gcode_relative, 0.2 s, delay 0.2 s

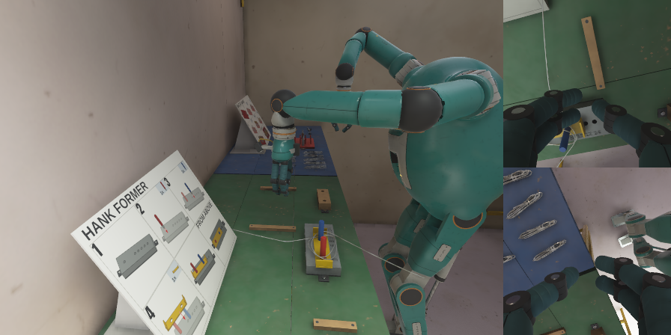R 300 -222 190, 0 0 -100, -94 34 0, 16, tips 0 -17 145, 12 16 147, -12 16 147. L 522 355 145, 0 0 -100, -28 -96 0, 10, tips 0 14 145, 12 -13 146, -12 -14 146. Base. Camera 488 1163 494, 14 -93 -33, -99 -14 -3

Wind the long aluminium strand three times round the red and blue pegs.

T1 G91 G1 X0.0 Y0.0 Z0.0 A0.0 B0.0 C0.0 S16.6
T2 G91 G1 X23.1 Y4.5 Z-12.6 A-0.2 B-0.1 C-0.5 S13.8
